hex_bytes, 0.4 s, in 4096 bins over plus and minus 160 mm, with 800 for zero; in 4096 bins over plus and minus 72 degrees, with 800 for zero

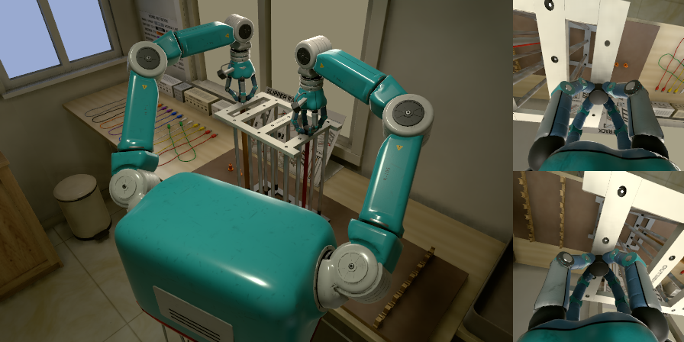R 126 520 866, 0 100 -1, -24 1 97, 19, tips 0 -16 122, 17 0 122, 0 17 122, -16 0 122. L -63 514 1066, -1 100 -1, -99 -1 -14, 19, tips 0 17 121, 17 0 122, 0 -16 122, -16 0 122. Base. Camera 946, -2 61 80, 100 3 0

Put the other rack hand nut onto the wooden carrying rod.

800800800800800800F788008008008008008008008008008008008007FC811816800800800F6880080080080380D8028008008007F780D80B800800800
